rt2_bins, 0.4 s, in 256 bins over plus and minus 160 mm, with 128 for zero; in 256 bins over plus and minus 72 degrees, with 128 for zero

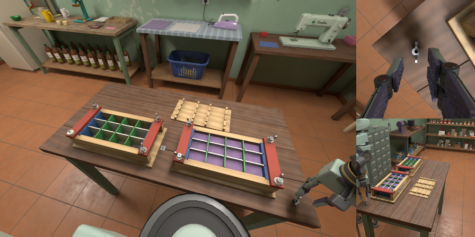R 449 -333 80, 0 0 -100, 60 80 0, 32. Base. Camera 233 21 548, 65 18 -74, 27 -96 0

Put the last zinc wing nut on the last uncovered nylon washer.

0 128 128 118 128 128 128 188 128 128 128
